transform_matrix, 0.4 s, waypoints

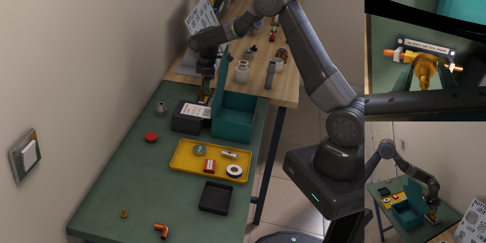R 270 -565 77, 0 0 -100, 32 95 0, 46. Base. Camera 902 676 887, -32 -75 -58, -93 37 4
matrix: -0.949 0.315 0.002 0.270 0.315 0.949 0.002 -0.565 -0.001 0.002 -1.000 0.077; gripper: 0.046
base: 0.000 0.000 0.000

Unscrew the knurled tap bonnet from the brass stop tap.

matrix: -0.693 0.721 0.002 0.270 0.721 0.693 0.003 -0.565 0.001 0.004 -1.000 0.077; gripper: 0.006
